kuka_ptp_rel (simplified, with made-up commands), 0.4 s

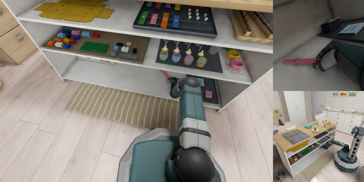R joints 8 87 70 -47 77, 791 -69 84, 78 48 -41, 51 -86 -4, 9, tips 15 29 124, 16 62 125, 6 44 65. Torso joints 12. Base. Head 5 55. Camera 12 179 953, 57 5 -82, 9 -100 0

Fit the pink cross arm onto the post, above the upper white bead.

PTP_REL {A1 -1.53, A2 -3.75, A3 12.75, A4 -8.96, A5 0.16}
GRIP(0.0)
